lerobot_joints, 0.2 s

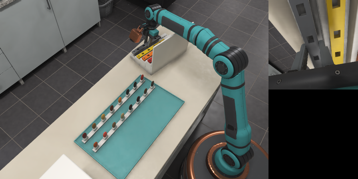R joints 8 24 77 9 80 -97, 888 -88 63, 1 15 -99, -100 6 0, 25. Base. Camera 150 753 1096, 42 -41 -81, -70 -72 0
{"j1.pos": 8.4, "j2.pos": 23.9, "j3.pos": 76.6, "j4.pos": 8.8, "j5.pos": 80.0, "j6.pos": -96.7, "grip.pos": 23, "forward.pos": 0.0, "left.pos": 0.0, "turn_left.pos": 0.0}

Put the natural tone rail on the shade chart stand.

{"j1.pos": 8.3, "j2.pos": 24.0, "j3.pos": 76.9, "j4.pos": 8.8, "j5.pos": 79.6, "j6.pos": -96.7, "grip.pos": 16, "forward.pos": 0.0, "left.pos": 0.2, "turn_left.pos": 0.0}
